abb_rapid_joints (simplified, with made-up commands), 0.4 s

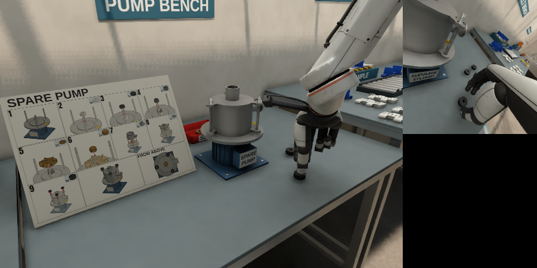R joints -29 19 138 -70 54 132, 430 51 53, -1 -1 -100, 35 -94 1, 48, tips 21 32 177, 34 101 178, 9 101 178, -14 57 94, -31 56 84. Torso joints 542. Base. Camera 215 708 426, 61 -68 -41, -75 -66 -1
MoveAbsJ [-29.2,18.7,137.9,-70.0,54.1,132.1], v10, fine, tool0;
g_MoveTo 48.1;
Set_thumb [20.7,31.5,176.6];
Set_index [34.0,100.6,178.0];
Set_middle [8.5,101.3,177.8];
Set_ring [-14.2,56.7,93.6];
Set_little [-30.6,55.8,84.1];
Set_torso [542.2];
Set_base [0.0,0.0,0.0];

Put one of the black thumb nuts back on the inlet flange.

MoveAbsJ [-29.6,23.9,136.8,-72.1,51.8,137.8], v80, fine, tool0;
Set_thumb [20.8,31.6,176.6];
Set_ring [-14.2,56.6,93.6];
Set_little [-29.8,56.0,83.6];
Set_base [0.1,0.0,0.0];
